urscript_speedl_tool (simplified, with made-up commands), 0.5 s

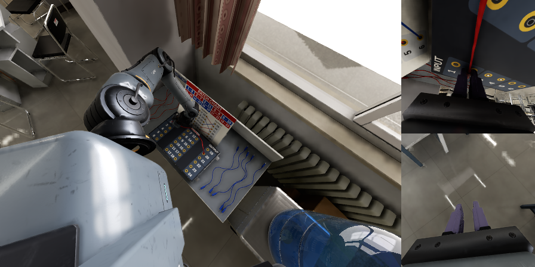R -431 926 -144, -51 86 -9, -29 -7 96, 24. L -194 883 432, -49 83 27, -48 0 -88, 11. Base. Head 74 69. Camera 1746, 0 93 36, 100 0 0

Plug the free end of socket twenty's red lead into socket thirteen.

right: speedl(in_tool([0.000, 0.000, 0.000, 0.00, 0.00, 0.00]), a=5)
right: rq_move(190)
left: speedl(in_tool([-0.018, 0.002, -0.037, 0.00, 0.02, 0.00]), a=5)
left: rq_move(255)
set_base([0.000, 0.000, 0.000])
set_head([0.00, 0.00])
